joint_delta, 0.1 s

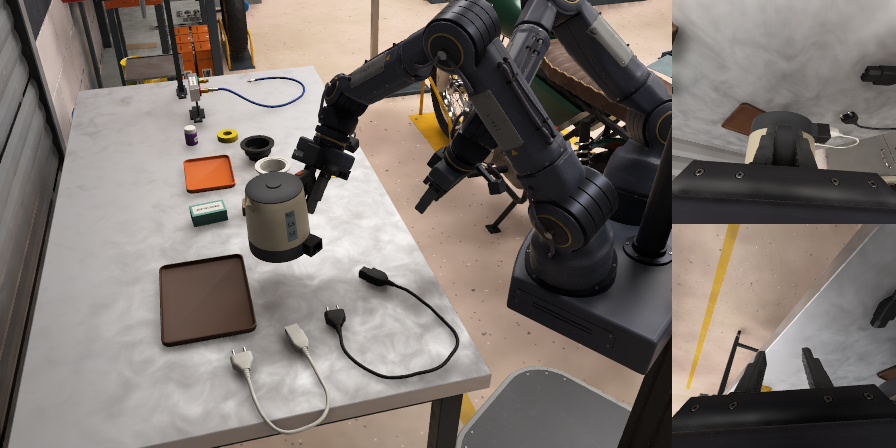R joints -38 58 37 98 -76 67 108, 351 184 944, 46 3 -89, -7 100 0, 46. L joints -5 35 -10 91 -58 67 119, 502 386 971, -2 60 -80, -100 -3 0, 20. Torso joints 513. Camera -242 1110 1661, 55 -60 -58, -75 -67 -2

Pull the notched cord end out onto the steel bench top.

R529466501549501486502500 L553519484443484463431480
